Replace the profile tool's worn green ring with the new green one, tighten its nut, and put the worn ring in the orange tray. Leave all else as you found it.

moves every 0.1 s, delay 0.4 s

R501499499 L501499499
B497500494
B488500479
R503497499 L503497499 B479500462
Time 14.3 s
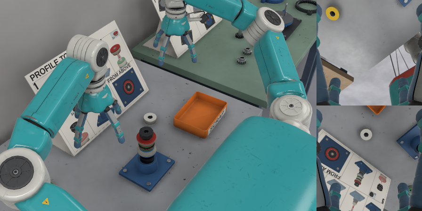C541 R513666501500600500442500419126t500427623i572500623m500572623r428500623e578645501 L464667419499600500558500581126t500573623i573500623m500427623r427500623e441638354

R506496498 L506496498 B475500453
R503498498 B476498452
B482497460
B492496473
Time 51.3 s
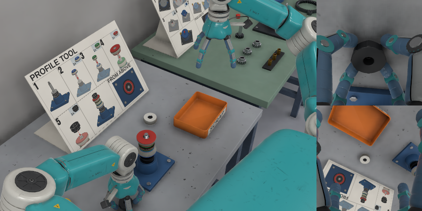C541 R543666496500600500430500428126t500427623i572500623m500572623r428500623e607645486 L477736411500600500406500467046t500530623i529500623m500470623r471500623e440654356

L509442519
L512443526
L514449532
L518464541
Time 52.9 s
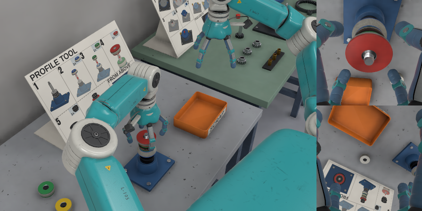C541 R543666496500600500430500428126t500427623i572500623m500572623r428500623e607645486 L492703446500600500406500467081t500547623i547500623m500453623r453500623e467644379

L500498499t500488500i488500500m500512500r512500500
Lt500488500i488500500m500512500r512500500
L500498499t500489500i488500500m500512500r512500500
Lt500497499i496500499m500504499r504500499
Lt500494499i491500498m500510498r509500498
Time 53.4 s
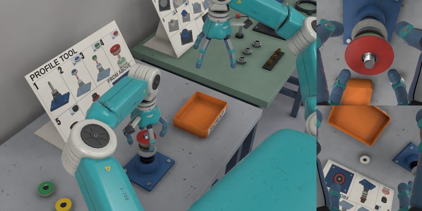C541 R543666496500600500430500428126t500427623i572500623m500572623r428500623e607645486 L492704446500600500405500467078t500546623i546500623m500454623r454500623e467644378

L500498499t500490497i485500495m500516495r515500495
L500496499t500489497i484500495m500517495r517500495
L500489499
L500479499
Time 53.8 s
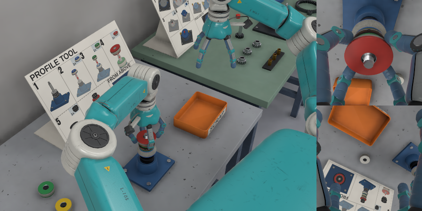C541 R543666496500600500430500428126t500427623i572500623m500572623r428500623e607645486 L492704446500600500406500467054t500533623i534500623m500465623r466500623e467644378

L499469499
L496464497
L485473492
L472487487
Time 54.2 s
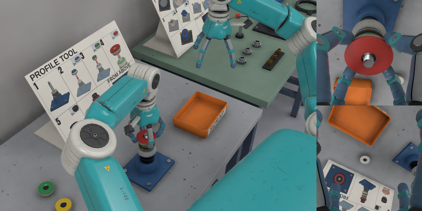C541 R543666496500600500430500428126t500427623i572500623m500572623r428500623e607645486 L491703446500600500405500467052t500532623i533500623m500467623r467500623e467644378

L460499483
L454509480
L458523481
L465536484
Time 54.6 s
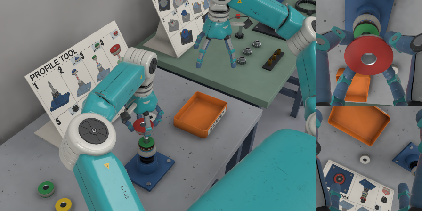C541 R543666496500600500430500428126t500427623i572500623m500572623r428500623e607645486 L490691446500600500405500467052t500532623i533500623m500467623r467500623e466638376

L473546487
L480551490
L484552492
L486549493
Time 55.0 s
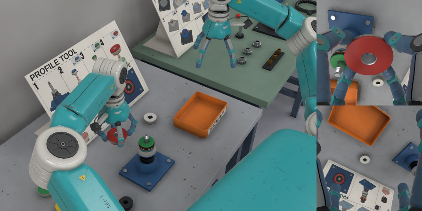C541 R543666496500600500430500428126t500427623i572500623m500572623r428500623e607645486 L470695437500600500406500467052t500532623i533500623m500467623r467500623e453640366

L491541495
L497532497
L501522499
L501513499
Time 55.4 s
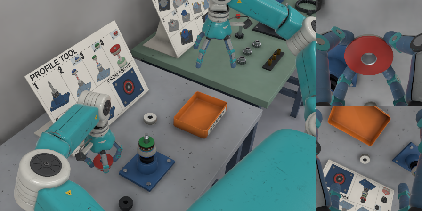C541 R543666496500600500430500428126t500427623i572500623m500572623r428500623e607645486 L459718433500600500405500467052t500532623i533500623m500467623r467500623e446651363

L501505499
hold
hold
L500501500
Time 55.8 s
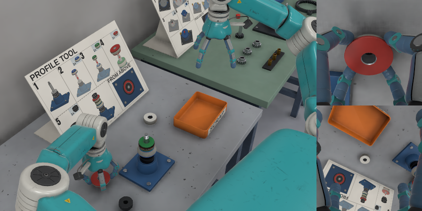C541 R543666496500600500430500428126t500427623i572500623m500572623r428500623e607645486 L457734432500600500405500467052t500532623i533500623m500467623r467500623e444660363

L500502500
hold
L500500499
hold
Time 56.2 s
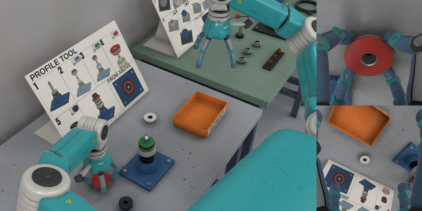C541 R543666496500600500430500428126t500427623i572500623m500572623r428500623e607645486 L457735432500600500406500467052t500532623i533500622m500467623r468500622e445661363

hold
R492503491500499500500t500508500i492500500m500492500r508500500e497496499 L500500499t500496498i493500498m500507498r507500498
R481508481500497500500t500512500i488500500m500488500r512500500e492491498 Lt500501500i500500501m500500501r501500500
R471513472500495500500t500511500i489500500m500489500r511500500e485487497 L500499499t500502500i502500500m500498500r498500500
R466516466500495500500t500509499i490500499m500490499r510500499e478490497 Lt500503500i503500500m500497500r497500500
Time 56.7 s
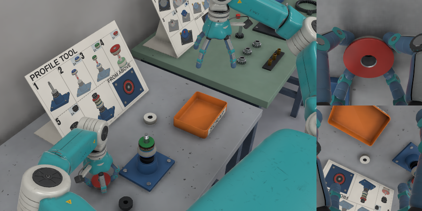C541 R543666496500600500430500428126t500427623i572500623m500572623r428500623e607645486 L457736432500600500406500467049t500531622i532500622m500468622r469500622e445661363

R463518463500495500500t500506500i490500500m500490500r510500500e469499499 L501498499t500504500i504500500m500496500r496500500
R462519462500494501500t500505500i489500500m500489500r511500500e465504499 L501496500t500508500i508500500m500491500r491500500
R461519461500494501500t500505500i488500500m500488500r512500500 L500490500t500509501i508500501m500491501r490500501
R462519461500494500500t500506500i491500500 L500483499
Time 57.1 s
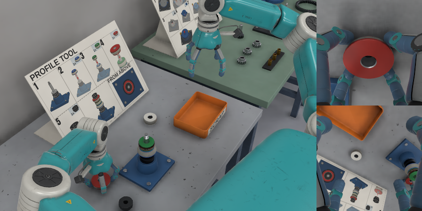C541 R533671487501600500434501425107t500440623i560500624m500560624r440500624e603641485 L457737432500600500406500467052t500532622i533500623m500467623r468500622e445661363

R461518461500494500500t500508500i496500500m500496500r504500500 L496476498i504500500
R461519462500494501500t500508500i497500500m500497500r503500500 L491475498
R463519463500494501500t500501500i494500499m500494499r506500499 L480482495t500501500
R465518465500494500500t500509499i479500496m500479496r521500496 L468489493i501500500
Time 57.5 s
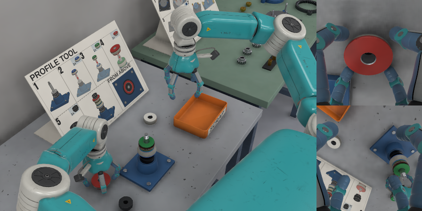C541 R517680470501600500441501419087t500447623i547500623m500547623r453500623e588642484 L457734432500600500406500467069t500541623i541500623m500459623r459500623e444661363

R470514470500495500500t500503500i501500500m500501500r499500500 L456492491
R478510477500497501500i506500501m500506501r494500501 L450492490
R489505488500498501500 L449491489
L451492489
